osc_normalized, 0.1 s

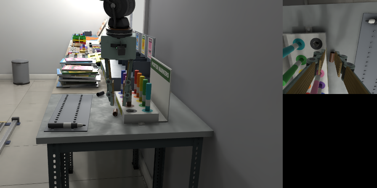R 934 -352 75, 2 11 -99, -99 15 0, 32. Base. Camera 823 -1379 388, 18 94 -27, 98 -18 4

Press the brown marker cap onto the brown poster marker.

[-0.004, 0.024, -0.010, -0.041, 0.009, 0.013, 0.64, 0.000, 0.000, 0.000]
